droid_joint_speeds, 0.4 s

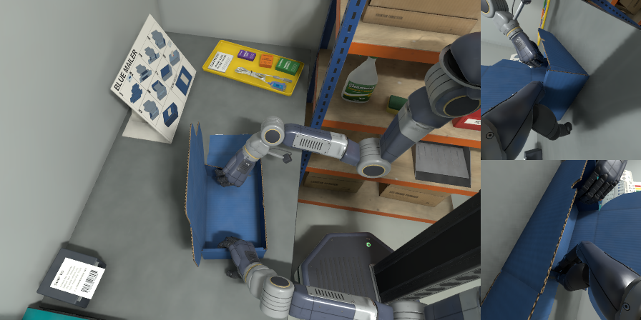R joints 8 17 4 80 26 -63 -100, 571 -238 831, 51 -33 -80, 36 92 -15, 0, tips 10 38 124, 20 50 125, 3 50 124, -13 50 122, -27 48 109. L joints 0 21 -13 72 43 -59 -100, 561 30 828, 56 -4 -83, 2 100 -3, 45, tips 15 -17 124, 21 -76 125, 4 -77 126, -12 -78 121, -27 -80 109. Torso joints 635. Base. Camera 549 269 1760, -2 -52 -85, -100 3 1

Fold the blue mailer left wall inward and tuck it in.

[0.00, 0.00, 0.00, 0.00, 0.00, 0.00, 0.00, 1.00, 0.000, 0.000, 0.000, 0.000, 0.000, 0.000, 0.000, 0.000, 0.000, 0.000, 0.000, 0.000, 0.000, 0.000, 0.000, 0.00, 0.00, 0.00, 0.00, 0.00, 0.00, 0.00, 0.54, 0.000, 0.000, 0.000, 0.000, -0.001, 0.003, 0.000, 0.000, 0.000, 0.000, 0.000, 0.000, 0.000, 0.000, 0.000, 0.000, 0.000, 0.000, 0.000]
